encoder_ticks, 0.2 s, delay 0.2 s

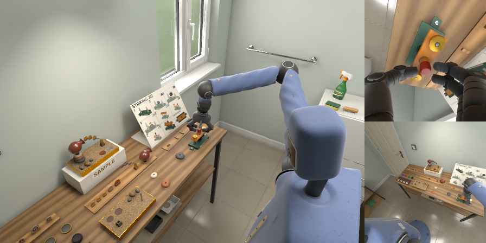R joints 129 64 -129 117 -82 -7 117, 686 -534 89, 22 -25 -94, 92 38 11, 30, tips 0 -27 159, 15 26 160, -15 25 160. Torso joints 566. Base. Camera 120 515 995, 45 -68 -58, -83 -55 0
3511,2777,580,3383,1113,1969,3384,30,0,-27,159,15,26,160,-15,25,160,566,0,0,2048

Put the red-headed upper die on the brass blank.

3559,2790,586,3400,1090,2008,3381,53,0,-39,165,15,38,167,-15,39,167,565,0,0,2048
